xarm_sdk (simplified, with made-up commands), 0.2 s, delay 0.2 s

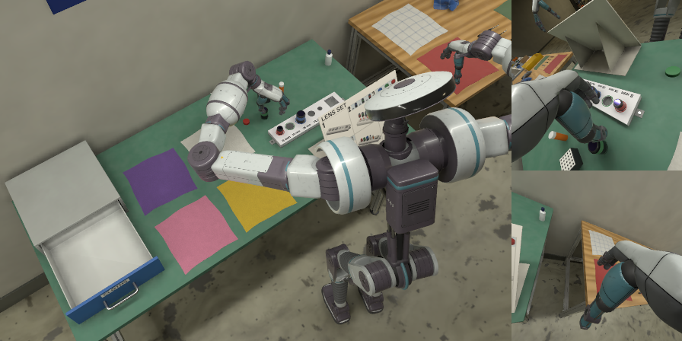R 518 -502 282, 0 0 -100, 99 -15 0, 119, tips 21 -14 152, 30 130 154, 6 130 155. L 664 232 117, 0 -1 -100, 30 96 -1, 58, tips 21 -19 153, 29 -97 154, 6 -97 154. Base. Camera -620 606 1742, 52 -11 -85, -28 -96 -5
right.set_servo_cartesian([517.6, -502.2, 282.3, -179.8, 0.2, 81.6])
right.set_gripper_position(850)
right.move_thumb(21.3, -13.6, 151.9)
right.move_index(29.9, 129.6, 153.6)
right.move_middle(5.8, 130.3, 154.5)
left.set_servo_cartesian([663.9, 232.3, 117.3, -179.4, 0.2, 162.8])
left.set_gripper_position(412)
left.move_thumb(21.2, -19.0, 153.2)
left.move_index(29.5, -96.9, 154.4)
left.move_middle(5.6, -97.3, 154.4)
base.move(0.0, 0.0, 0.0)

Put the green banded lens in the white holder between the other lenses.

right.set_servo_cartesian([517.6, -502.3, 282.1, -179.8, 0.2, 81.6])
right.move_thumb(21.2, -13.5, 151.9)
right.move_index(30.0, 129.5, 153.6)
left.set_servo_cartesian([697.5, 244.4, 117.3, -179.8, 0.1, 145.3])
left.set_gripper_position(413)
left.move_thumb(21.2, -18.8, 153.2)
left.move_index(29.5, -97.1, 154.4)
left.move_middle(6.0, -97.5, 154.3)
base.move(-0.2, 0.1, 0.0)
